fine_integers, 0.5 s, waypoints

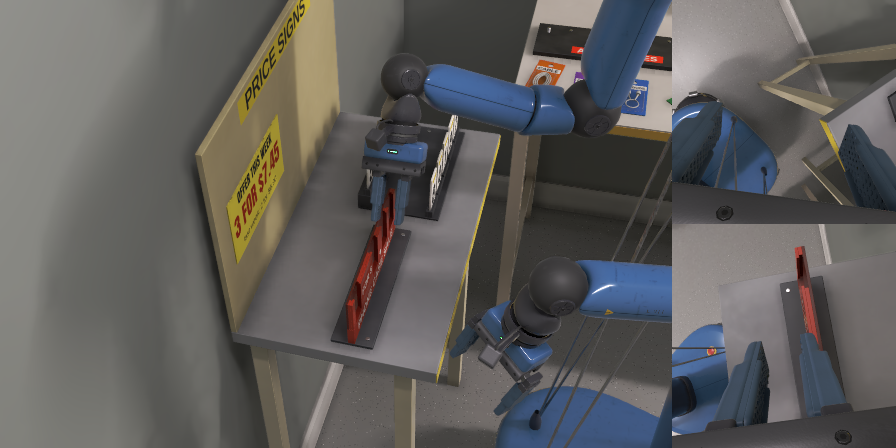R 469 -44 188, 11 53 -84, 98 -21 0, 28. L 323 230 129, 38 -2 -93, 60 -76 26, 94. Base. Camera 416 1051 1246, 9 -71 -70, -100 -8 -5
46945,-4402,18833,-21109,-17102,-6143,2774,32278,22997,12863,27587,10186,5276,9400,0,0,0

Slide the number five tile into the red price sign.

46827,-4937,18871,-21069,-17075,-6203,2774,32162,22517,13030,27631,10191,5332,9400,-1574,-9043,40
